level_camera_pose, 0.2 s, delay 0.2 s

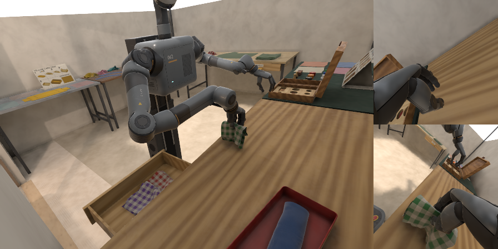R 186 469 812, 1 100 1, 66 -1 75, 2, tips 18 41 121, 25 59 124, 6 59 124, -13 55 121. L 464 416 1145, 18 98 -11, -87 21 44, 28, tips 17 -25 124, 26 -69 125, 6 -69 125, -15 -69 121. Base. Camera 1379, -5 47 88, 99 11 0
R547617453501600501566499575002t500500500i500500500m500500500r500500500 L616604536518598489413521544028t500500500i500500500m500500500r500500500 B500500500

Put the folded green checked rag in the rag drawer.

R530617438500600501566499575000t501511496i499489496m500496499r500499500
